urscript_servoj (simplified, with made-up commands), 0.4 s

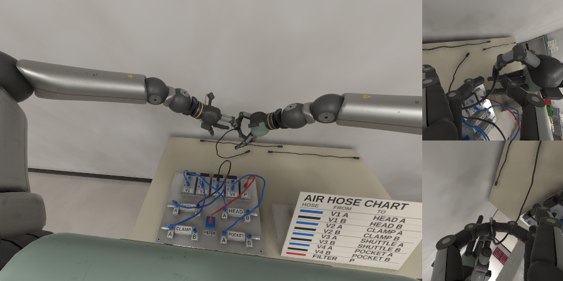R joints 113 49 -123 117 -22 0 -54, 576 -64 1126, 38 64 -67, -70 -27 -66, 5, tips 0 -13 128, 23 78 145, 0 10 130, -23 78 145. L joints 111 39 -120 111 -16 9 -118, 561 -28 1152, 22 -76 -62, -38 -65 66, 30, tips 0 24 145, 23 -100 131, 0 -23 147, -23 -101 130. Torso joints 833. Base. Head 6 49. Camera 129 6 1556, 65 7 -76, 10 -99 0
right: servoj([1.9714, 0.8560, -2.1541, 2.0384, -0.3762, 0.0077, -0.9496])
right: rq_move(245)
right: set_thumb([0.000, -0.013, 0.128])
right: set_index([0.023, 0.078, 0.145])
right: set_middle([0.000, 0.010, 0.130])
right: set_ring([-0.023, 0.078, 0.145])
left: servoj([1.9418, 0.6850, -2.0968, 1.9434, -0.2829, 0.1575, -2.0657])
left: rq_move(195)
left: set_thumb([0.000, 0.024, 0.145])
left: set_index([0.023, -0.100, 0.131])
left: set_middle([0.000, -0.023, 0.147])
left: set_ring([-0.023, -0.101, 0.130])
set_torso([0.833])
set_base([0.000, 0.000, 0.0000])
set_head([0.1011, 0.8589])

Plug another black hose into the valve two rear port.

right: servoj([1.9761, 0.8644, -2.1546, 2.0511, -0.3778, 0.0028, -0.9499])
right: rq_move(255)
right: set_thumb([0.000, 0.000, 0.119])
right: set_middle([0.000, -0.013, 0.113])
left: servoj([1.9465, 0.6872, -2.0955, 1.9558, -0.2853, 0.1487, -2.0625])
left: rq_move(193)
left: set_thumb([0.000, 0.025, 0.145])
left: set_index([0.023, -0.104, 0.128])
left: set_ring([-0.023, -0.102, 0.130])
set_base([0.010, 0.006, -0.0055])
set_head([0.1025, 0.8564])
